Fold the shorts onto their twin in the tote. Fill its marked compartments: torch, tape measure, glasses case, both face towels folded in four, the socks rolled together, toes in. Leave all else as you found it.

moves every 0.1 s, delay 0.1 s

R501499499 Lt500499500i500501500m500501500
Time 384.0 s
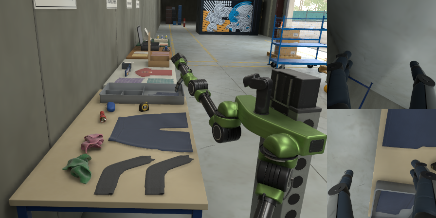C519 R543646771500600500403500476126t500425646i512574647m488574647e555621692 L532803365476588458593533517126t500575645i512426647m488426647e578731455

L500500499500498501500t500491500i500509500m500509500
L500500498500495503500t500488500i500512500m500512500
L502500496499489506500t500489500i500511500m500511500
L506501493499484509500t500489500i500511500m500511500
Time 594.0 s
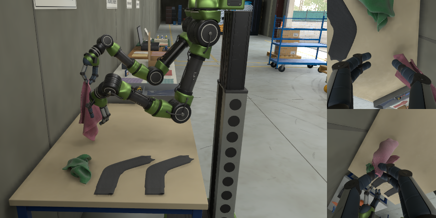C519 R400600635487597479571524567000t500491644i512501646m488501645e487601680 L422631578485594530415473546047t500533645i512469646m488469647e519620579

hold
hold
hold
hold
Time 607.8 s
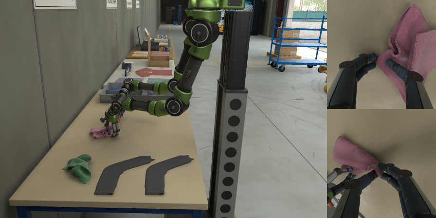C519 R428673703484591461536542583000t500491644i512501646m488501645e523621708 L424684653492599508427489567020t500518646i512481647m488481647e519620601

L498502502503500504500t500495500i500505500m500505500
L498502502503500503500t500495500i500505500m500505500
L498501501503500503500t500495500i500504500m500504500
L499501501503500503500t500495500i500504501m500504501
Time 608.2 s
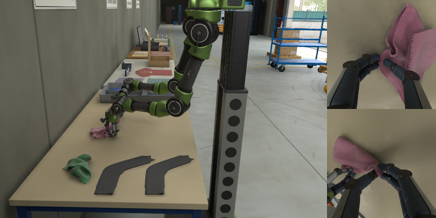C519 R427674703484591461536542583000t500491644i512501646m488501645e523621708 L423684654488599511427484567007t500512646i512488646m488488646e520620600

L499500501503500503500t500494500i500504501m500504501
Lt500494500i500504500m500505500
Lt500494500i500506500m500506500
L501501500t500494499i500506499m500506499
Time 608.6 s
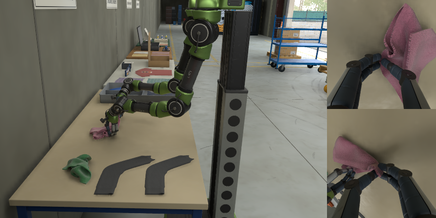C519 R427674703484591461536542583000t500491644i512501646m488501645e523621708 L422684655486598514428480566000t500507646i512491647m488491647e521620600

Lt500497498i500506499m500507499
Lt500497498i500507499m500508499
Lt500490496i500506498m500507497
Lt500479489i500513493m500514492
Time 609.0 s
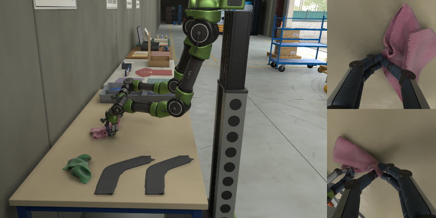C519 R427674703484591461536542583000t500491644i512501646m488501645e523621708 L422684655486598514428480566000t500508647i512495648m488494648e521620600

Lt500469481i500521487m500521487
Lt500469480i500521487m500523487
Lm500520488
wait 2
L502499498498500499500t500478486i500516491m500516491
L503496498497499497500t500497495i500499497m500500497
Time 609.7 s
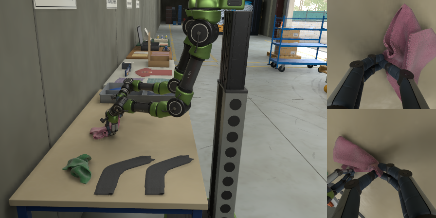C519 R427674703484591461536542583000t500491644i512501646m488501645e523621708 L422684655486598514428480566000t500502644i512498646m488497646e521620600

L504494498496499495500t500521501i500485500m500480501
L505492498495498494500t500528501i500478501m500474501
L504492498495498494500i500475502m500476502
L504492498496498495500t500514500i500484501m500487500
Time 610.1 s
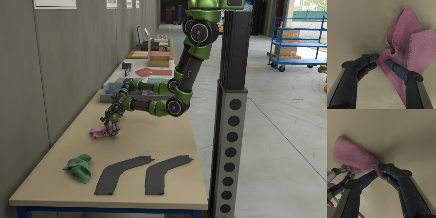C519 R427674703484591461536542583000t500491644i512501646m488501645e523621708 L423683654490599509426487566025t500522645i512482646m488478646e520620601

L503493498497498496500m500495500
L503494498497499497500t500502500
hold
L502498499499500499500
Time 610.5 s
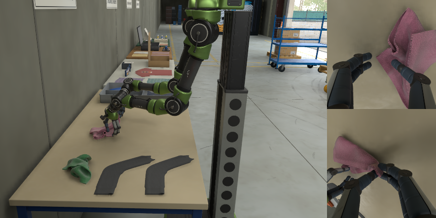C519 R427674703484591461536542583000t500491644i512501646m488501645e523621708 L424681654495600505424493565044t500531645i512470646m488470646e518619602

L501499499
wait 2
L502503499t500499500i500501500m500501500
L503506499t500493499i500505499m500505499
L505509498499500499500t500498500i500502500m500501500
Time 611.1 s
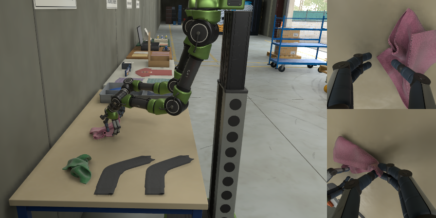C519 R427674703484591461536542583000t500491644i512501646m488501645e523621708 L424681654495600504424494565043t500531645i512470646m488470646e518619602

L505509498t500493499i500506499m500506499
L505509498t500502501i500499501m500499501
L504508499
L503506499
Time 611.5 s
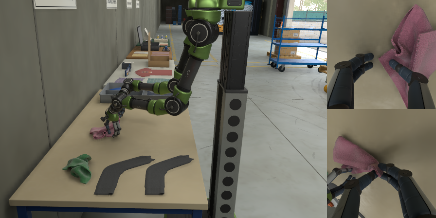C519 R427674703484591461536542583000t500491644i512501646m488501645e523621708 L425684653496600503424495565034t500526645i512475646m488474646e518619602

hold
L502504499500500499500
Lt500501500i500498500
hold
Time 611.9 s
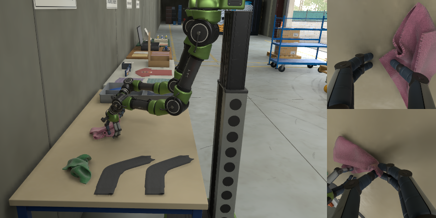C519 R428673703484591461536542583000t500491644i512501646m488501645e523621708 L426684653496600503424495565038t500528645i512474646m488473646e518619602

Lt500502500i500497500
L502503500t500496500i500503500m500504500
L501503500501500501500i500504501
L500503501501500502500
